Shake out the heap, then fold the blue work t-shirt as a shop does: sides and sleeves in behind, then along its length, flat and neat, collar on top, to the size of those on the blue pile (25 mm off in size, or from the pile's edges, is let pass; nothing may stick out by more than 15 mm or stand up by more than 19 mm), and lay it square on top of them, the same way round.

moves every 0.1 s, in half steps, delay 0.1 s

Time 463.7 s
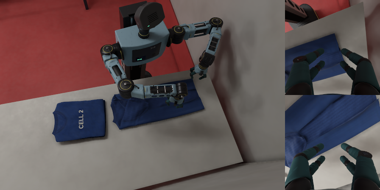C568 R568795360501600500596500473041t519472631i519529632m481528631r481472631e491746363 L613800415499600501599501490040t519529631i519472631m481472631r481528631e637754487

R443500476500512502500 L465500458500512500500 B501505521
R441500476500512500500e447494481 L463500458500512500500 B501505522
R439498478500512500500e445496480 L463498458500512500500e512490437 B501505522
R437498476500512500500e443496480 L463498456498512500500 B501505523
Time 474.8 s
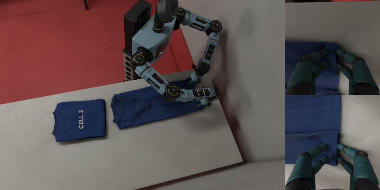C568 R628834372492600498597509524020t519483631i519519631m481518631r481482631e558765365 L615834418492600498597509524016t518515631i519483631m481483631r481516631e641765491

R494504500t500506499i500495500m500495500r500504500 L496504500t500495500i500506500m500506500r500494500
R494502500t500506499i500494499m500494499r500505500 L496504500t500495500i500506500m500506500r500494500
Rt500506500i500494500m500494500r500505500 L496502500t500495500i500506500m500506500r500494500
R496504500t500505500i500495500m500494500r500505500 L496504500t500494499i500506499m500507499r500493499
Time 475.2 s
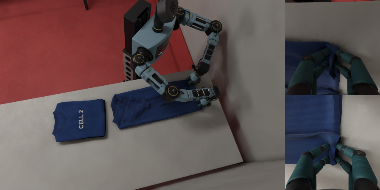C568 R627834372492600498597509524012t519487631i519515631m481513631r481486631e557765365 L614834418492600497597509524005t518509631i519488632m481487632r481510632e641765491

R496504500t500505500i500495500m500495500r500505500 L496504502t500494500i500507499m500507499r500493499
R496504500t500501499i500494499m500493499r500506499 Lt500494500i500507499m500508499r500492499
R496504500i500493499m500493499r500506499 L498504502t500498499i500504499m500504499r500496499
Ri500493499m500492499r500507499 Lt500487493i500519491m500519491r500482490
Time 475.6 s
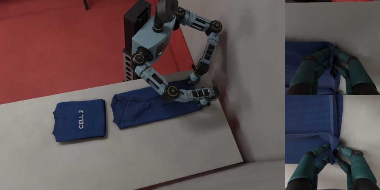C568 R627833372492600498597509524006t518490632i519512632m481510632r481489632e557765364 L614833417492600497597509524000t518506633i519490633m481489632r481507633e641765491

Ri500493499m500497498r500502499 L498504502t500478487i500532481m500532481r500469480
Rt500501500i500493499m500497498 Lt500472483i500539472m500540472r500461471
R498504500t500501500i500494499 L500502502t500473482
Rt500510496i500484492m500481492r500517493 Lm500539472
Rt500519490i500472482m500469482r500530484
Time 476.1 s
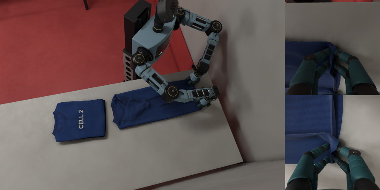C568 R627833372492600497597509524004t518488632i519508633m481509632r481488632e556765364 L614833418492600497597509524000t518506632i519491632m481490632r481506632e641765491

Rt500525485i500464472m500461472r500538474 L498504500
Ri500465473
Rm500463472r500536475
Ri500466474 L500504502
hold
hold
hold
hold
Lr500462471
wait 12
R498494500 L498496502
R498488500 L498490502
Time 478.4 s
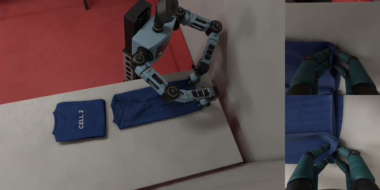C568 R627834372492600497597509524000t518490631i519506631m481506632r481491631e556765364 L614833417492600497597509524000t518506632i519491632m481490632r481506632e641765491

R496480500 L498482500
R496476500 L496478500t500473483
R494472500 L494472500
R494470500 L494472502
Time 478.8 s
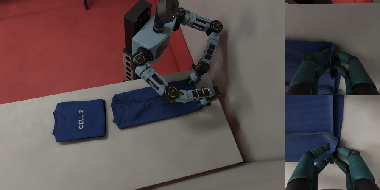C568 R627831372492600498597509524000t518490631i519506631m481506632r481491631e556764363 L614831417492600498597509524000t518505631i519491632m481490632r481506632e641764491

R492466499502500498500 L492466499502502498500
R488460499502500496500 L488462497502502496500
R484456497502500494500 L484458497502500494500
R480454495503500492500 L480454497503500492500
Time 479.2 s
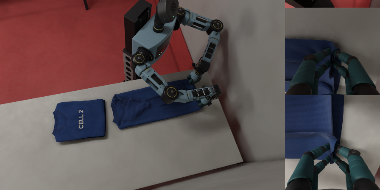C568 R626826372493600498597508524000t518490631i519506631m481506632r481491631e554762361 L613826417492600498597508524000t518503630i519492632m481490632r481506632e641762490

R480452497503500492500 L480452497503500492500
R480452497503500492500 L480452497503500492500
R478452497502498494500 L478454497503500492500
R476452494502500494500 L476454496503500492500
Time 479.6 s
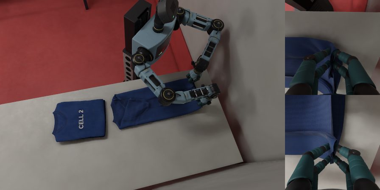C568 R623819371497600499597503524000t518490631i519506631m481507632r481491631e549760357 L610819417496600499597504525000t518503630i519492632m481490632r481506632e640758488

R472454494502500494500 L472454494503500492500
R470454494503500492500e465478476 L470454494503500492500
R466454494503500492500 L466454492503500492500
R464454492503500492500 L464456494503500492500
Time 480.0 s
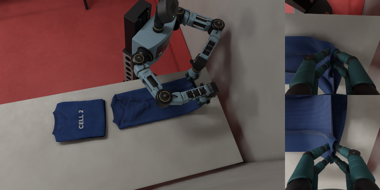C568 R619812370501600500597499525000t518490631i519506631m481507632r481491631e544757353 L606812416501600500597499525000t518502630i519491632m481491632r481507632e639754484

R462456492502500494500 L462456494503500492500
R462456492502500494500 L462456492503500492500
R462456492502500494500 L462456492503500492500
R464458492502500494500 L464458494503500492500
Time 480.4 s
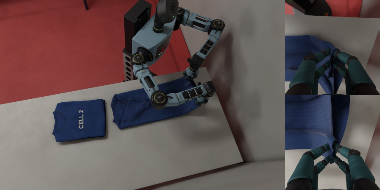C568 R614805368505600501597494525000t518490631i519506631m481507632r481491631e537754349 L601805414505600502597495525000t518502630i519491632m481491632r481507632e637750479

R472470494 L474470496
R484482499
hold
R498496502500500500500
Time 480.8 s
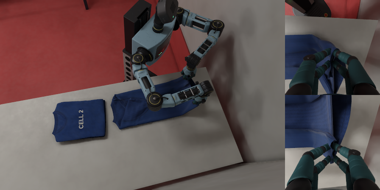C568 R609800367508600502597491525000t518490631i519506631m481507632r481491631e531753347 L596800413509600503597491525000t518502630i519491632m481491632r481507632e635747475

R500498502
hold
L498498502
hold
R500500504
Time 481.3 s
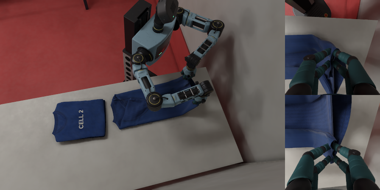C568 R609799367508600503597491525000t518490631i519506631m481507632r481491631e531752346 L596800413508600503597491525000t518502630i519491632m481491632r481507632e635747475

hold
R500498504
R500498504
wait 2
B498498500
B492490500
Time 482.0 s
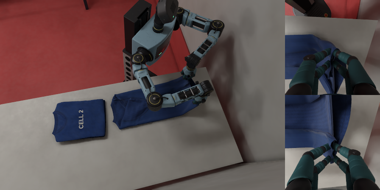C568 R610799367508600503597491525000t518490631i519506631m481507632r481491631e531752347 L596800413508600503597491525000t518502630i519491632m481491632r481507632e634747475

B483480500
B474470500
B467462499
B462456499
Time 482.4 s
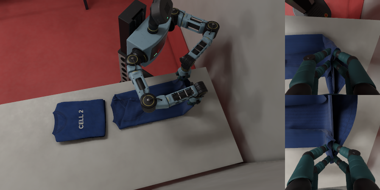C568 R598799365508600502597492525000t518490631i519506631m481507632r481491631e521752344 L584800410508600503597491525000t518502630i519491632m481491632r481507632e625747472

B459453500
B460454500
B462457499
B467461499
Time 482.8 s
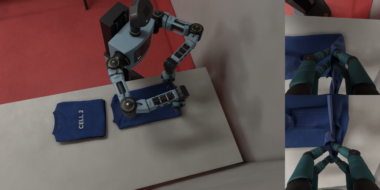C568 R571799358508600503597491524000t518490631i519506631m481507632r481491631e496752338 L558799403509600503597491524000t518502630i519491632m481491632r481507632e600747466

B473468500
B481478500
B490489500
hold
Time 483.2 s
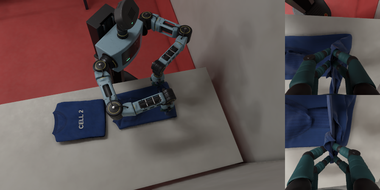C568 R555799353509600503597491524000t518490631i519506631m481507632r481491631e479753333 L542799399509600503597491524000t518502630i519491632m481491632r481507632e582747461

hold
hold
hold
hold
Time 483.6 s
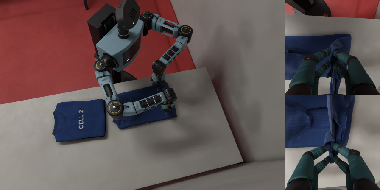C568 R556800354508600502597492524000t518490631i519506631m481507632r481491631e478753333 L543800399508600503597491524000t518502630i519491632m481491632r481507632e581747461

hold
hold
hold
hold
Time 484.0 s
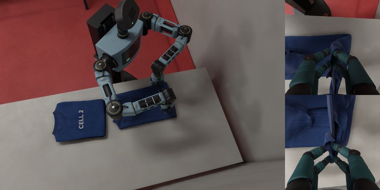C568 R556799354508600503597491524000t518490631i519506631m481507632r481491631e477752333 L542800399508600503597491524000t518502630i519491632m481491632r481507632e581747461

hold
hold
hold
hold
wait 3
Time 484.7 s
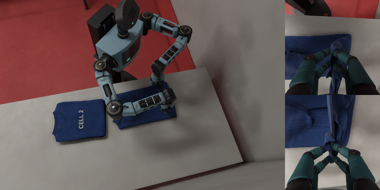C568 R556799354508600503597491524000t518490631i519506631m481507632r481491631e477752333 L542800399508600503597491524000t518502630i519491632m481491632r481507632e581747461

B498497500
B491490500
B482480500
B474470499
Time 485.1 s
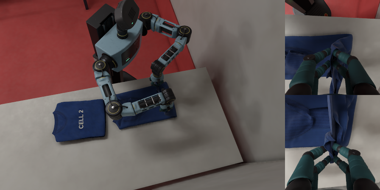C568 R553800353508600502597492524000t518490631i519506631m481507632r481491631e475752332 L540800399508600503597492524000t518502630i519491632m481491632r481507632e579747460

B467461499
B463456499
B461454499
B462455499
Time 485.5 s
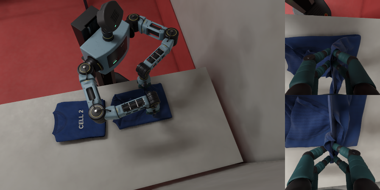C568 R530799347508600502597491524000t518490631i519506631m481507632r481491631e455752327 L517799393509600503597491524000t518502630i519491632m481491632r481507632e559747455

B465459500
B470465500
B477474499
B486484499
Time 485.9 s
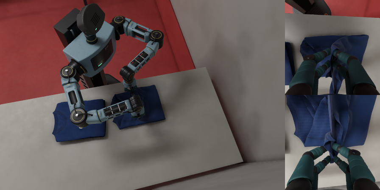C568 R508799341509600503597491524000t518490631i519506631m481507632r481491631e432753322 L495799387509600503597491524000t518502630i519491632m481491632r481507632e536747449

hold
hold
hold
hold
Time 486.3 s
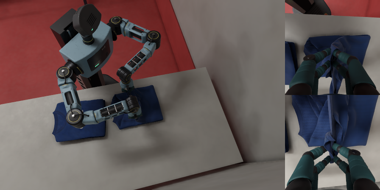C568 R506800341508600502597492524000t518490631i519506631m481507632r481491631e427753320 L493800386508600503597491524000t518502630i519491632m481491632r481507632e531747448

hold
hold
hold
hold
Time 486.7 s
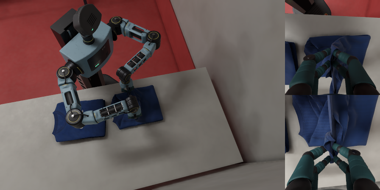C568 R505799340508600503597491524000t518490631i519506631m481507632r481491631e427752320 L492799386509600503597491524000t518502630i519491632m481491632r481507632e531747447

hold
hold
hold
hold
